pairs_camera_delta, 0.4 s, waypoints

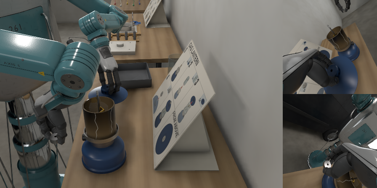R -195 95 631, 1 87 49, -74 -32 59, 19, tips 15 29 124, 24 64 125, 6 62 125. L -112 -21 942, 1 87 50, -60 -39 70, 36, tips 15 -18 124, 21 -70 126, 4 -67 126. Base. Camera 608, -2 -87 -49

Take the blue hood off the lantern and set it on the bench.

R: position x=+0 y=+0 z=+0 grip=-15 thumb thumb_x=+2 thumb_y=+14 thumb_z=-4 index index_x=-1 index_y=-8 index_z=-2 middle middle_x=+0 middle_y=-5 middle_z=-2 | L: position x=+3 y=+76 z=+63 rotation rx=+0.0 ry=-0.8 rz=-0.5 grip=-15 thumb thumb_x=+1 thumb_y=-17 thumb_z=-3 index index_x=-1 index_y=+12 index_z=-3 middle middle_x=+0 middle_y=+7 middle_z=-2 | base forward=+0 left=+0 turn_left=+0.0
